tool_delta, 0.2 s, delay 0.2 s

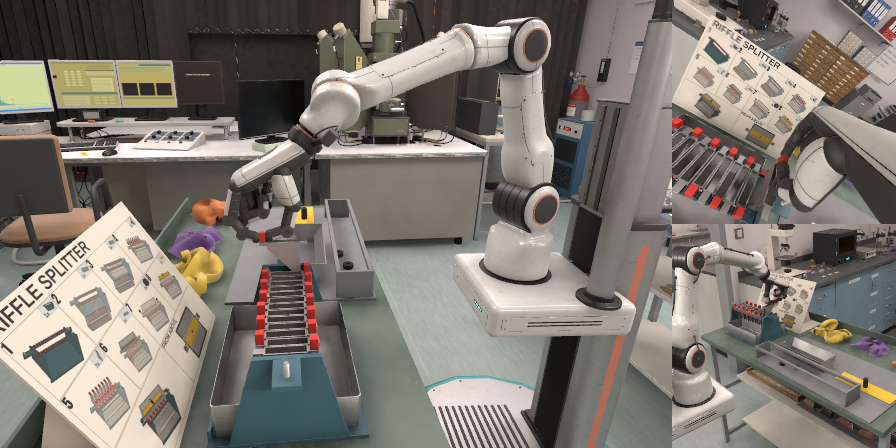R -137 313 745, -2 100 -7, -100 -2 -6, 0, tips 24 50 154, 26 78 156, 9 63 89, -15 60 80, -31 59 72. Base. Camera 509, 0 35 94, 100 -1 0

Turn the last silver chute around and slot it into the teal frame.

R505499516500492499500t501507497i501492496m500499500r500500500l501500500 B500500500
